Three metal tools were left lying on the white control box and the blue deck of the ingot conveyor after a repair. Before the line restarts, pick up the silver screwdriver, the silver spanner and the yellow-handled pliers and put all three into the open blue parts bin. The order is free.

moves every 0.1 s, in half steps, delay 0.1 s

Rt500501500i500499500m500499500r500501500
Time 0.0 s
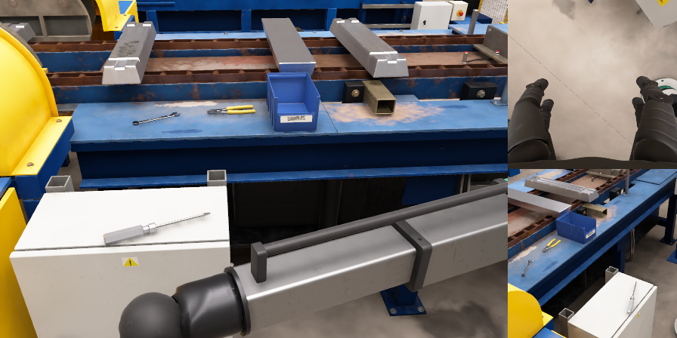C531 R469663338489599499562508578126t518426647i518574647m482574647r482426647e499602348

R501500504497498501500t500509500i500491500m500491500r500509500
R502498513494496504500t500512500i500488500m500488500r500512500
R503494539490492518500t500511500i500489500m500489500r500511500
R505484572488484534500t500507499i500490499m500490499r500510499
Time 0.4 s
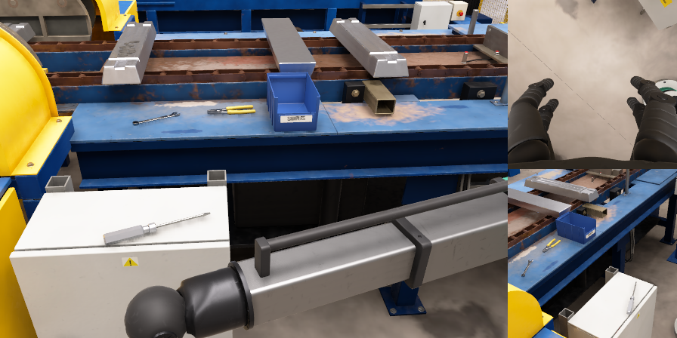C531 R469663342483598494559515579108t518438647i518562647m482562647r482438647e503602354

R509472596488478547500t500506500i500489500m500489500r500511500
R511456610489478556500t500505500i500489500m500489500r500511500
R512444612494478559500t500506500i500488500m500488500r500512500
R511436610497480558500t500507500i500489500m500489500r500511500
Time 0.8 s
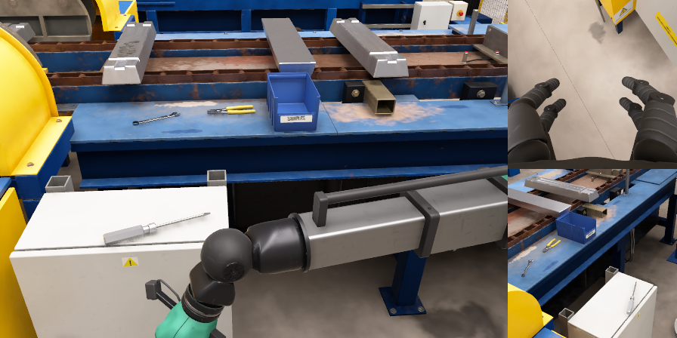C531 R470653365448583481533540585087t518445647i518549647m482549647r482451647e526602382

R509434607500484555500t500508500i500490500m500490500r500510500
R511434610502488549500t500509500i500495500m500495500r500505500
R511448614504490537500t500509500i500496500m500496500r500504500
R507468619505494523500t500504500i500499500m500499500r500501500
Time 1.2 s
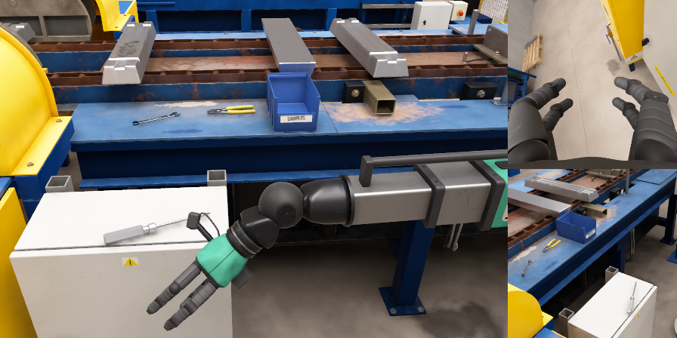C531 R472639389425561475508547588068t518456647i518540647m482540647r482460647e543602407

R504486622506498513500t500507500i500484498m500484498r500516498
R505496625509500505500t500504500i500499500m500499500r500501500
R507500625508500503500t500510499i500489498m500489498r500511498
R507500625506500502500t500501500i500507501m500507501r500493501
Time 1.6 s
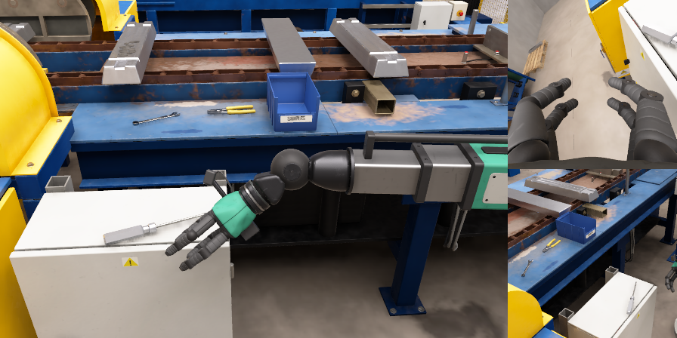C531 R473637417421557477504542590053t518463647i518533646m482533646r482467646e546602430

R505500625508500503500t500498500
R505502625508500501500
R505502625508500501500i500503500m500503500r500497500
R507500625508500503500
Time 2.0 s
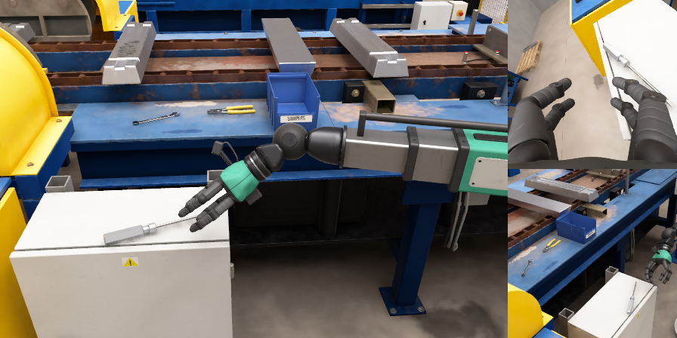C531 R474637446421557479503537593060t518462647i518538647m482538647r482462647e547602452

R505500625508500503500
R505500625508500501500
R505502625508500501500
R507500625506500500500
